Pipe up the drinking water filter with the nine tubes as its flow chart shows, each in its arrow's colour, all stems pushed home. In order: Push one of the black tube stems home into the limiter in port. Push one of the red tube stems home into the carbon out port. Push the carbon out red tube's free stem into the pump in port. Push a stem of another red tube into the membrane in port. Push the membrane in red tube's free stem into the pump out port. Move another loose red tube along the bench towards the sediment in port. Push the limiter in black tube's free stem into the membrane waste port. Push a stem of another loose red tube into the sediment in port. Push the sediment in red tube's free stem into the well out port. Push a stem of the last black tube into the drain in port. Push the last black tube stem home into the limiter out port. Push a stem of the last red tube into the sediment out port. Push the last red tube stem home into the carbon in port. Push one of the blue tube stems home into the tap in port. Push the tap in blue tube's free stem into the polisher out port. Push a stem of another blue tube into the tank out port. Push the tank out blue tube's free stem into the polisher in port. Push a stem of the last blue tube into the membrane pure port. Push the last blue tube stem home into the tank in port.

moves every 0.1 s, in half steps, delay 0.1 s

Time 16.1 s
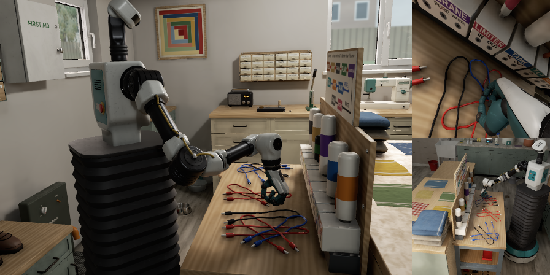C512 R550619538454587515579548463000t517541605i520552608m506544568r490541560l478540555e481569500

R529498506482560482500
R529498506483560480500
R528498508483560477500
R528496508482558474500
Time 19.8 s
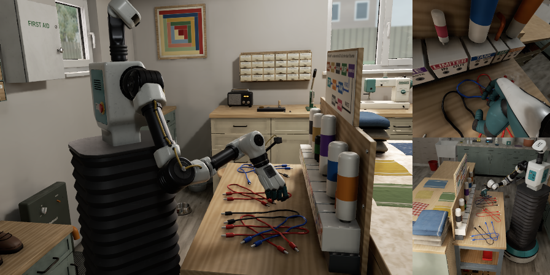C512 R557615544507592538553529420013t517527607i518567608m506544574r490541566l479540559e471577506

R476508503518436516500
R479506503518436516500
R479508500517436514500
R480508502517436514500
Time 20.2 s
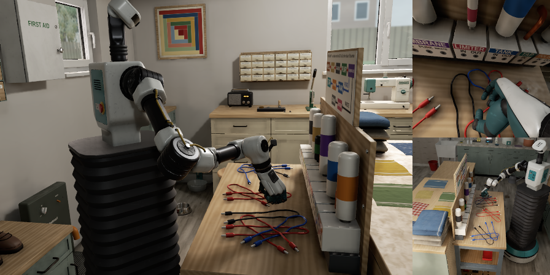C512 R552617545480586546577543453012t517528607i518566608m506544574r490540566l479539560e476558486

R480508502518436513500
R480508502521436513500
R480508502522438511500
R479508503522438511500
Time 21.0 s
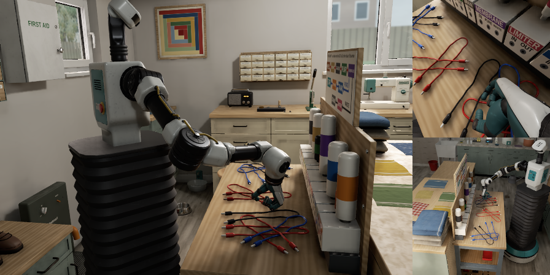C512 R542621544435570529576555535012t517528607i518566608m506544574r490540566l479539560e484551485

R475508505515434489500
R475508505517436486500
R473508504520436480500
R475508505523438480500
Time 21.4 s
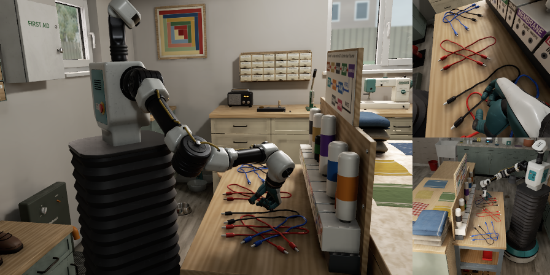C512 R537623544433573508557545569012t517528607i518566608m506544574r490540566l479539560e485558491

R473508504525440480500
R475508505528442479500
R475508505529444478500
R475508505532444478500
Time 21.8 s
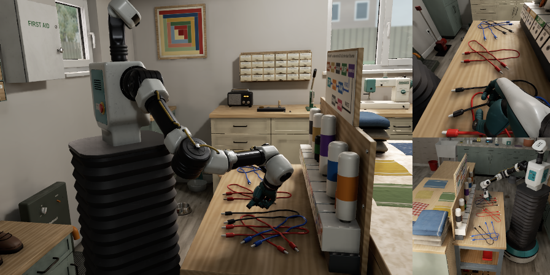C512 R533626544443582497530524592012t517528607i518566608m506544574r490540566l479539560e484560493

R475506505535448480500
R476506503536454483500
R479504503532462488500
R483504501525470490500
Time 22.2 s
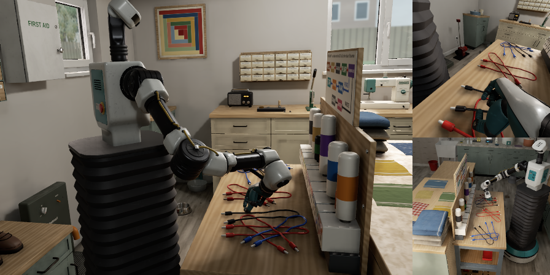C512 R529628545455589500500500600012t517528607i518566608m506544574r490540566l479539560e483561493

R487502502521478491500
R493500502515486495500
R496498502
hold
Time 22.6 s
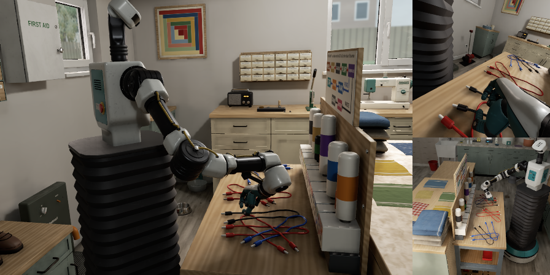C512 R527628545459591505486488598012t517528607i518566608m506544574r490540566l479539560e483562493

hold
R486512498500494497500
R473526495501490493500
R465540494501488490500
R470542495501490490500
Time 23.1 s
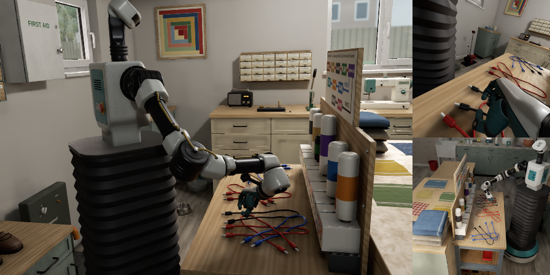C512 R525631545460592504483488598012t517528607i518566608m506544574r490540566l479539560e482563493

R480540499501492493500
R489532501
R496518502
hold
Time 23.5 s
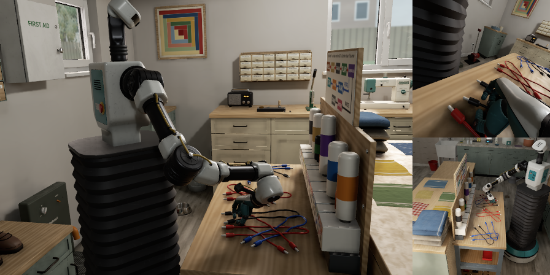C512 R521639544464593503477488596012t517528607i518566608m506544574r490540566l479539560e478567495

hold
hold
Rt499503501i500495500
hold
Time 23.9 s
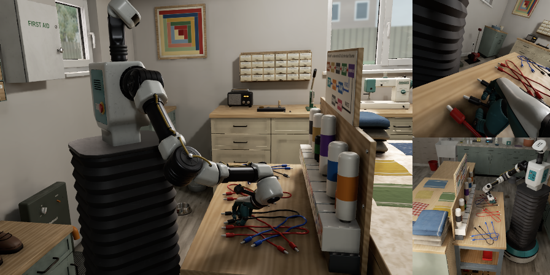C512 R521640544465594503477488597011t518529606i518565608m506544574r490540566l479539560e478567496

Rt499503501i500495500
Rt500503500i501495500
Ri501495500
Rt500498501i501495500
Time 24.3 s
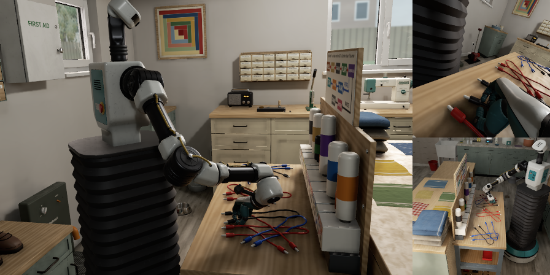C512 R521640544465594503477488597003t518533606i518559608m506544574r490540566l479539560e478567495

Rt499496501i500495500
Ri500495500
Ri500495499
Rt500504499i501495497
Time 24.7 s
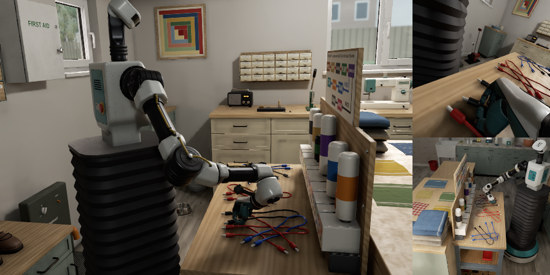C512 R521640544465593503477488597001t518532605i519553608m506544574r490540566l479539560e478567496

Rt501515494i503487490m500500498r500500498l500500498
Rt502525486i505479482m500500497r500500497
Rt503524485i506478481m500500497r500500497l501500497
Rt502520489i505480485m500500497r500500497
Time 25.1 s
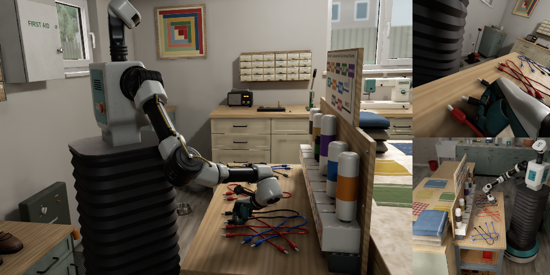C512 R521640544465593503477488597000t518536604i519552607m507544571r490540564l479539558e478567496

Rt502515492i504483488m500500497r500500497l501501497
Rt501512495i503486492m500500497r500500497
Ri503486491m500500497r500500497l500500498
Rm500500497r500501497l500500498
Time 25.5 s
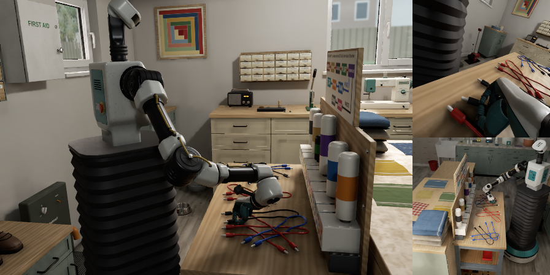C512 R521640544464593503477488597000t518536605i519552608m507544568r490540560l479540554e478567496

Rm500500497l500500498
Rm500500497r500501498l500501498
R502488501
R502466501m500501498r499501499l500501499
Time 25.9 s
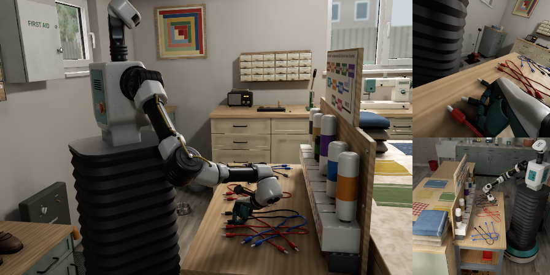C512 R521640544465593503477488597000t518536605i519552608m507544564r490541557l479540552e478567496

R504440501494506500500l500501499
R510422498485514503500r500501499
R515422495474526506500r500502499
R521438491464536511500t501514493i503485489
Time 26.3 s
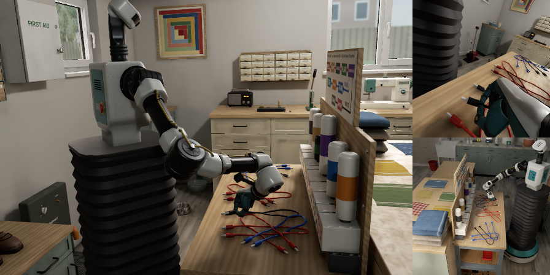C512 R522629543464593499482494598000t518536605i519552608m507545562r490542556l478542551e480560489

R523458491460544513500t502516491i504482487
R528474492458550512500t501514493i503485489
R529484493460552510500t501512494i503486490
R528492495461552509500
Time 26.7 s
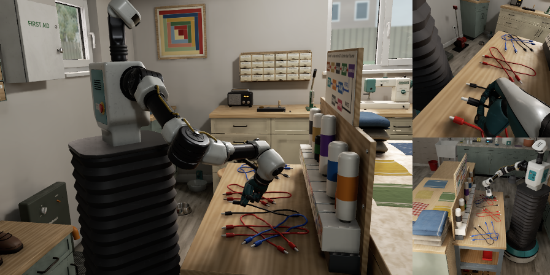C512 R527622541455588487511519598000t518536605i519552608m507545562r490543556l478542551e484550484

R527494496462554507500
R527496499464556506500
R528496501466558503500
R530498502469560500500
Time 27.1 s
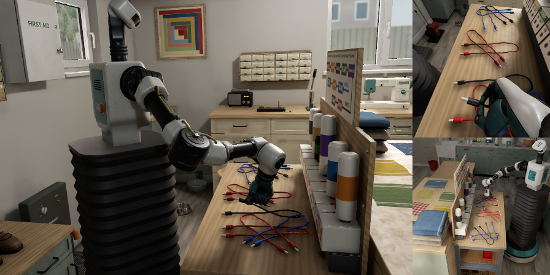C512 R532621540445582485541543581000t518536605i519552608m507545562r490543556l478542551e484552485

R530496505470560498500
R529496506470560498500
R522496505474548499500
R513498503486528498500
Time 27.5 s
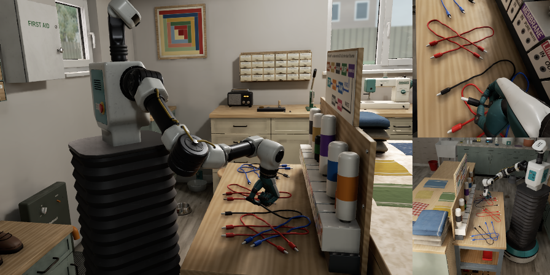C512 R537621540441580491567555549000t518536605i519552608m507545562r490543556l478542551e483557488

hold
hold
hold
R510496503490522499500
